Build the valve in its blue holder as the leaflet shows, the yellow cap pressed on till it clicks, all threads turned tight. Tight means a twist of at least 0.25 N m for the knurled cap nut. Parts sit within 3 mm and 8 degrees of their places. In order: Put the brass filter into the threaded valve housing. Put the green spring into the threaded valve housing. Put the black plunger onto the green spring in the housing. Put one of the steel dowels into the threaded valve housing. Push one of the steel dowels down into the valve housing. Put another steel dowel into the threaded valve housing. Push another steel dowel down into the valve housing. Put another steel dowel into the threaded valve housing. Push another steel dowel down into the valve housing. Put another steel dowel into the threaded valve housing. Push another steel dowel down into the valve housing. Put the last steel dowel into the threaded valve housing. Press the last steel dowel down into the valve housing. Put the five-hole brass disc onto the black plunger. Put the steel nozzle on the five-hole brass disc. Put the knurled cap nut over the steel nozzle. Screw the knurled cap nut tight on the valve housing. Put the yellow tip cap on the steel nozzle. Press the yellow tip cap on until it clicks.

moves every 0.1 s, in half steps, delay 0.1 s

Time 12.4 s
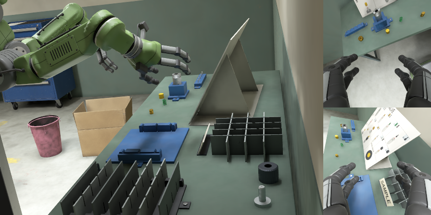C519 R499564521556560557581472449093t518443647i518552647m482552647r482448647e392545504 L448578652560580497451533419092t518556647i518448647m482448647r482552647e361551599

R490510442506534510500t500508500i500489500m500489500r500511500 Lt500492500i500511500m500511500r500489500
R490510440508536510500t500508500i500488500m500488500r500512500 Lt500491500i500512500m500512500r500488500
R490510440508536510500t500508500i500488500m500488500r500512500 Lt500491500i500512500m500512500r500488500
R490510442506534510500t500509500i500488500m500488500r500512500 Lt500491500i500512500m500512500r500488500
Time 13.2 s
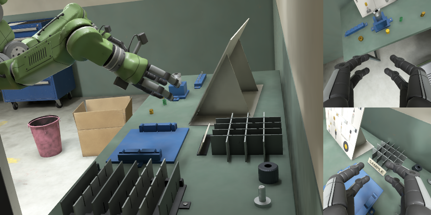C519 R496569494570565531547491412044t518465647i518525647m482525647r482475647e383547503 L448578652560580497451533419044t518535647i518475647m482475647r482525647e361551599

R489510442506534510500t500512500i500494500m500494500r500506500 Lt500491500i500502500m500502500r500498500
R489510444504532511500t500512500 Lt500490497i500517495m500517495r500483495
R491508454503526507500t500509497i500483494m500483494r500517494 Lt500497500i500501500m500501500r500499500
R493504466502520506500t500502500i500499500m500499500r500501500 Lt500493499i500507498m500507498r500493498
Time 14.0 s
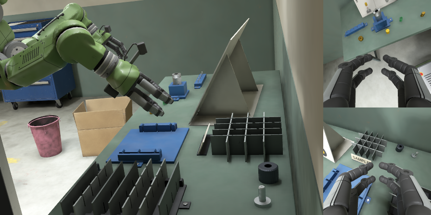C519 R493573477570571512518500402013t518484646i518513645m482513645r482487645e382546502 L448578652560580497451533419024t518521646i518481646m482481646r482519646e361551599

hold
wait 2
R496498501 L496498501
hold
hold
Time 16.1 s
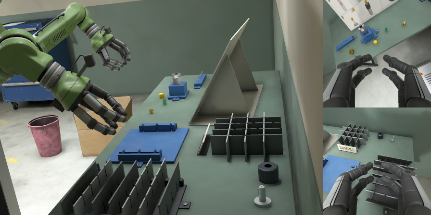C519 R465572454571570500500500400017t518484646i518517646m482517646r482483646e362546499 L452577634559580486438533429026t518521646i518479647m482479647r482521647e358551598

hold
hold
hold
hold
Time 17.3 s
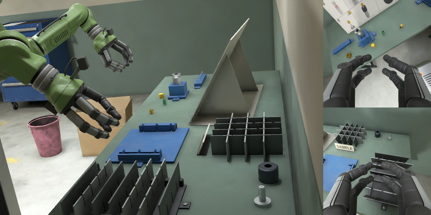C519 R464573453571571499498500400017t518484646i518517646m482517646r482483646e359546499 L455579630557580483436531430026t518521646i518479647m482479647r482521647e358551598

Re500502500 Le495490493
hold
hold
hold
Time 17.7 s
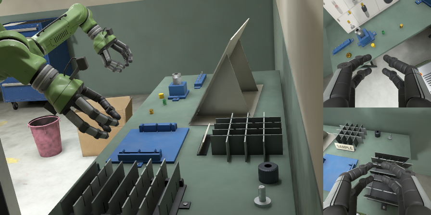C519 R463573453571571499498500400017t518484646i518517646m482517646r482483646e359546499 L454579632557580484436532430026t518521646i518479647m482479647r482521647e358551598

L500500500
L503500497497498499500
L515500490486492497500
L539500472467482493500
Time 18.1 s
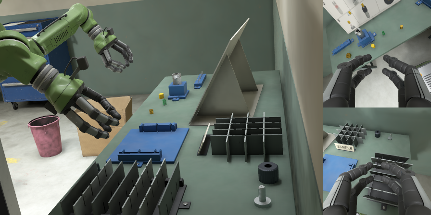C519 R464573453571571499498500400017t518484646i518517646m482517646r482483646e360546499 L455579631558580483437531428026t518521646i518479647m482479647r482521647e358551599

L565498452448472492500
L498500501500500500500
hold
hold
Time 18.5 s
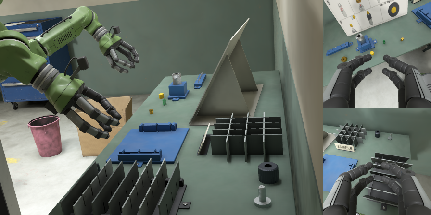C519 R464573453571571499498500400017t518484646i518517646m482517646r482483646e359546499 L459579628560577479442524422026t518521646i518479647m482479647r482521647e360551600

hold
hold
hold
L502496499497498499500
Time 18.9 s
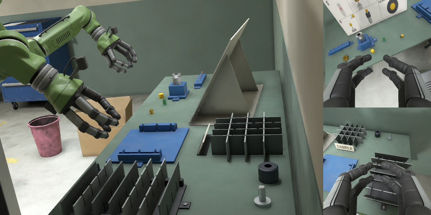C519 R463572453571571499498500400017t518484646i518517646m482517646r482483646e359546499 L458579628560577479442524422026t518521646i518479647m482479647r482521647e359551600

L514488492490492495500
L535474480473484491500
L554460468457476489500
L569466450459486492500e531504525
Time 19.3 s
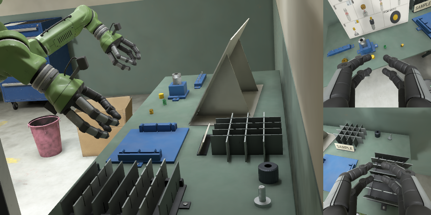C519 R464573453571571499498500400017t518484646i518517646m482517646r482483646e360546499 L464575625566571474450515415026t518521646i518479647m482479647r482521647e360551601

L576488419477510500500e549506533
L581506392494528507500
L574508375500534506500
L562504367502534506500
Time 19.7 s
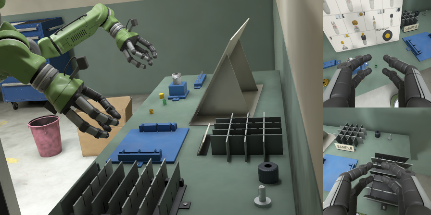C519 R464572453571571499498500400017t518484646i518517646m482517646r482483646e360546499 L481573605561567458443501418026t518521646i518479647m482479647r482521647e371551607

L547500371502532506500
L532496387501526504500
L518496414503518501500
L507496450503512501500
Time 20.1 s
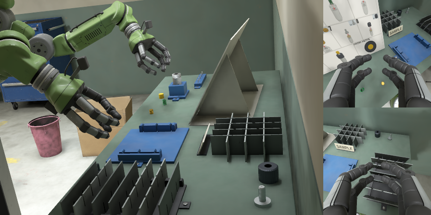C519 R464573453571571499498500400017t518484646i518517646m482517646r482483646e359546499 L491573578548570448427500432026t518521646i518479647m482479647r482521647e385549607

L499498481500506500500
hold
hold
hold
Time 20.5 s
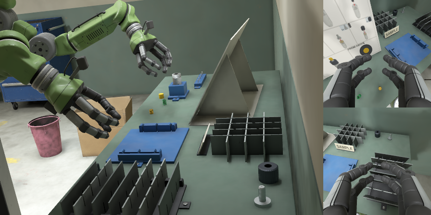C519 R464572453571571499498500400017t518484646i518517646m482517646r482483646e359546499 L491573574546571447424500435026t518521646i518479647m482479647r482521647e388549606

L490514506500494500500
L478532510501488502500
L464552518503480503500
L455568524503474503500
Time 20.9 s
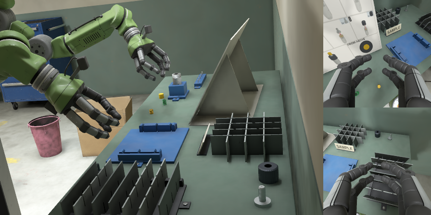C519 R464573453571571499498500400017t518484646i518517646m482517646r482483646e359546499 L489578576549572450429500430026t518521646i518479647m482479647r482521647e384550606

L455574524503472503500
L461570521503474503500
L472558515503482501500
L485542510503492501500
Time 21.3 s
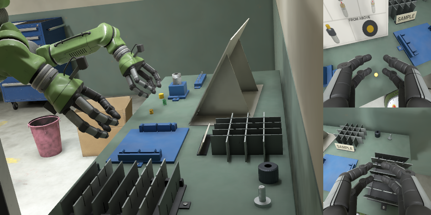C519 R463572453571571499498500400017t518484646i518517646m482517646r482483646e359546499 L480594581555574462444500417026t518521646i518479647m482479647r482521647e369554606

L495522504
L498506501
hold
hold
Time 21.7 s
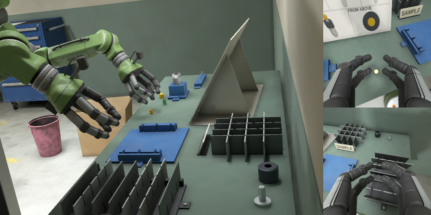C519 R464573453571571499498500400017t518484646i518517646m482517646r482483646e360546499 L479598582556575464445500416026t518521646i518479647m482479647r482521647e367555606

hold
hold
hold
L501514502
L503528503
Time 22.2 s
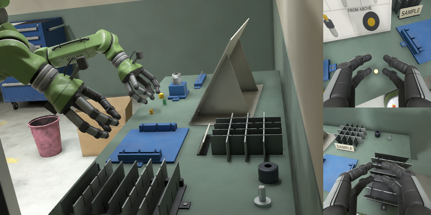C519 R464573453571571499498500400017t518484646i518517646m482517646r482483646e359546499 L479598582556574464445500416026t518521646i518479647m482479647r482521647e367555606

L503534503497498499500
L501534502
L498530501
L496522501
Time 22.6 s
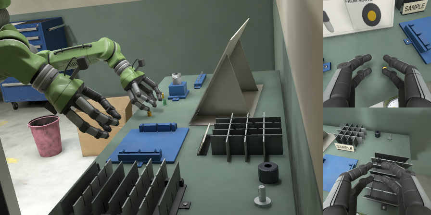C519 R464572453571571499498500400017t518484646i518517646m482517646r482483646e359546499 L480605582557573463446499416026t518521646i518479647m482479647r482520646e367556606

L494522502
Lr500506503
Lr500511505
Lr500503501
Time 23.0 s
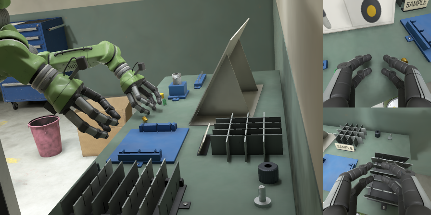C519 R463573453571571499498500400017t518484646i518517646m482517646r482483646e360546499 L479608582556574463446499416026t518521646i518479647m482479647r482520647e367556606

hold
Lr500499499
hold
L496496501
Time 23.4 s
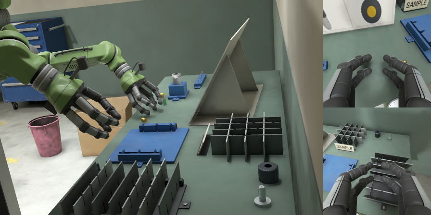C519 R463572453571571499498500400017t518484646i518517646m482517646r482483646e359546499 L480608582557574463446500416026t518521646i518479647m482479647r482521647e367556606

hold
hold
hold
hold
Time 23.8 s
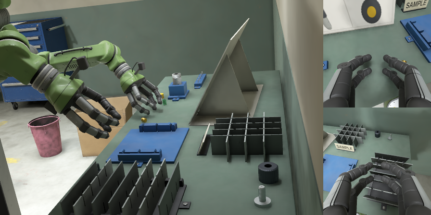C519 R464573453571571499498500400017t518484646i518517646m482517646r482483646e360546499 L479608582556574463446500416026t518521646i518479647m482479647r482521647e367556606

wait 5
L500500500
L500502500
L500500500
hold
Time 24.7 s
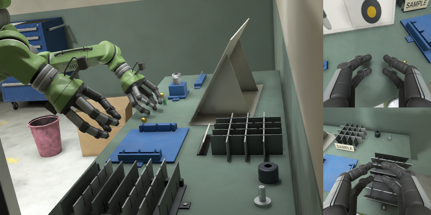C519 R464573453571571499498500400017t518484646i518517646m482517646r482483646e359546499 L480608582557574463446500416026t518521646i518479647m482479647r482521647e367556606

hold
hold
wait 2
L498480501501500502500
L497460499501500504500
